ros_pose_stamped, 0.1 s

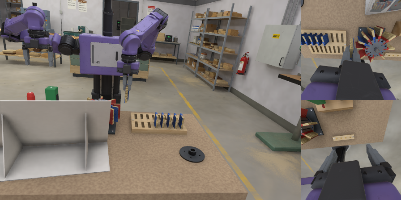R 370 -318 289, 0 0 -100, 0 -100 0, 94. L 535 102 235, -1 1 -100, -24 -97 -1, 11. Base. Camera 1401 20 515, -91 21 -36, 18 98 10
right_pose: {position: {x: 0.3699, y: -0.3181, z: 0.2888}, orientation: {x: -1.000, y: -0.001, z: -0.001, w: 0.000}}
right_gripper: {position: 0.0940}
left_pose: {position: {x: 0.5346, y: 0.1016, z: 0.2351}, orientation: {x: -0.993, y: 0.120, z: 0.006, w: 0.004}}
left_gripper: {position: 0.0110}
base: {forward: 0.0000, left: 0.0000, turn_left: 0.000}

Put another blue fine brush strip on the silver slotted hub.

right_pose: {position: {x: 0.3696, y: -0.3177, z: 0.2891}, orientation: {x: -1.000, y: -0.001, z: -0.001, w: 0.000}}
left_pose: {position: {x: 0.5419, y: 0.0089, z: 0.2345}, orientation: {x: -0.984, y: 0.178, z: 0.002, w: 0.002}}
left_gripper: {position: 0.0000}
base: {forward: 0.0000, left: -0.0001, turn_left: 0.000}
